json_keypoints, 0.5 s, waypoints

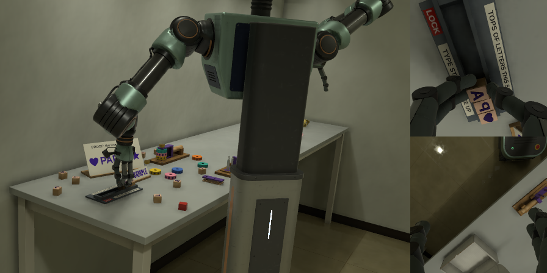R 447 -462 1158, 0 0 -100, 0 100 0, 126, tips 0 -75 146, 12 74 147, -12 74 147. L 281 374 801, 5 3 -100, 93 35 6, 16, tips 0 18 144, 12 -11 144, -12 -19 146. Base. Camera -1263 602 1346, 92 -32 -22, -31 -95 8
{"right": {"points": [446.6, -461.8, 1277.9, 446.6, -534.8, 1157.9, 446.5, -388.7, 1158.0], "thumb": [0.0, -74.9, 145.6], "index": [11.5, 73.7, 146.7], "middle": [-11.5, 73.7, 146.7]}, "left": {"points": [275.7, 370.0, 920.8, 298.3, 380.6, 802.0, 264.3, 367.8, 800.0], "thumb": [0.0, 18.2, 144.5], "index": [11.5, -11.1, 144.1], "middle": [-11.5, -19.4, 146.2]}, "base": [0.0, 0.0, 0.000]}

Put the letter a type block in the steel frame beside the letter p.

{"right": {"points": [446.9, -461.8, 1277.9, 446.8, -534.7, 1157.8, 446.8, -388.6, 1158.0], "index": [11.5, 73.6, 146.8], "middle": [-11.5, 73.6, 146.8]}, "left": {"points": [291.1, 377.3, 917.5, 296.3, 375.9, 797.2, 276.1, 368.4, 798.3], "thumb": [0.0, 11.0, 141.6], "index": [11.5, -11.0, 144.1], "middle": [-11.5, -9.1, 142.5]}, "base": [0.0, -0.2, 0.000]}
